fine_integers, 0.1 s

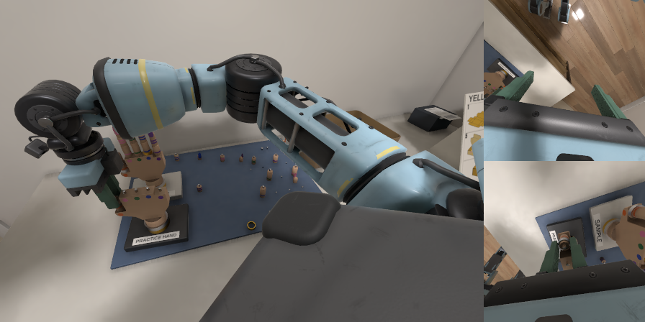R 567 -117 149, 0 0 -100, 75 -66 0, 22. L 322 174 367, 0 0 -100, 0 100 0, 110. Base. Head -52 40. Camera 177 -67 488, 47 -61 -64, -79 -61 0
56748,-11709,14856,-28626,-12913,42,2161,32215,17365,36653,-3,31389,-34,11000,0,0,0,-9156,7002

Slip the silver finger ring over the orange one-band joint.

56748,-11710,13456,-28618,-12914,34,46,32230,17351,36644,-1,31392,-31,11000,2,0,0,-9156,7000
